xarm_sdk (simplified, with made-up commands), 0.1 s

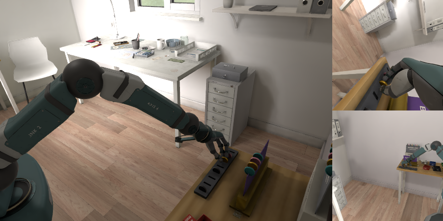R 730 -196 34, 13 -45 -89, 96 28 0, 13, tips 15 32 124, 21 61 126, 4 61 125. Base. Camera 193 -616 659, 48 70 -52, 80 -59 -5
arm.set_servo_cartesian([729.8, -195.6, 34.0, -179.9, 27.7, 106.4])
arm.set_gripper_position(117)
arm.move_thumb(14.6, 32.4, 124.2)
arm.move_index(20.8, 60.8, 125.6)
arm.move_middle(4.2, 60.6, 125.1)
base.move(0.0, 0.0, 0.0)

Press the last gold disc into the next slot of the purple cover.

arm.set_servo_cartesian([729.9, -195.3, 32.5, -179.8, 27.7, 106.4])
arm.set_gripper_position(115)
arm.move_thumb(14.7, 32.4, 124.2)
arm.move_middle(4.2, 60.0, 125.3)
